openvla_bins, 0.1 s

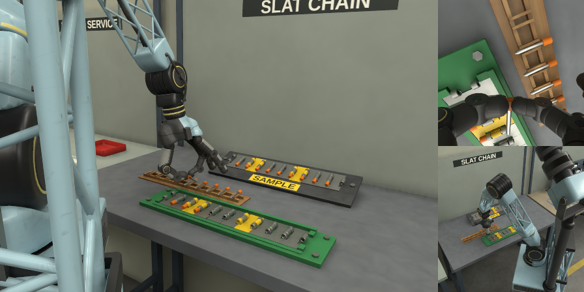R -85 87 935, 18 94 28, 83 -30 47, 2, tips 0 -15 157, 30 94 176, 0 10 160, -30 98 175. Camera 394, 2 -96 -26

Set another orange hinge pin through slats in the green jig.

129 129 122 129 109 124 0 128 128 128 128 128 128 128 128 128 128 128 128
